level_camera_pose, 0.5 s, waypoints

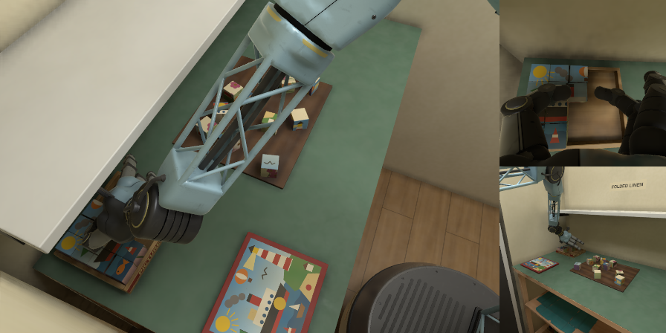R -284 663 315, -61 71 36, 46 -6 89, 38, tips 0 -31 157, 30 111 168, 0 30 160, -30 111 168. Camera 738, 1 84 54, 100 -1 0
R429666329439571536546494589038t500500500i500500500m500500500r500500500

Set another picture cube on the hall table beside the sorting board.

R465662361467575558584496554040t500499500i500514489m500501500r500515489
